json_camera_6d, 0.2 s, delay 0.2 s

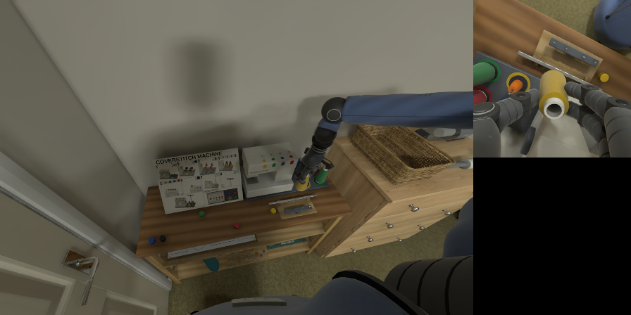R 336 93 865, -1 70 71, -84 38 -38, 32, tips 0 -28 176, 15 26 178, -15 28 178. Base. Camera 881, 0 -70 -71
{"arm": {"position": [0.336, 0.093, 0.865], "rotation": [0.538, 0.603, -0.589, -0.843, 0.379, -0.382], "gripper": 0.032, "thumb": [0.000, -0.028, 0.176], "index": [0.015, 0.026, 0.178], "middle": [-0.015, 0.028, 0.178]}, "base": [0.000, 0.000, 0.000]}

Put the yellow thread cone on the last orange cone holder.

{"arm": {"position": [0.403, 0.048, 0.904], "rotation": [0.582, 0.579, -0.570, -0.813, 0.421, -0.402], "gripper": 0.017, "thumb": [0.000, -0.017, 0.173], "index": [0.015, 0.018, 0.175], "middle": [-0.015, 0.020, 0.176]}, "base": [0.000, 0.000, 0.000]}
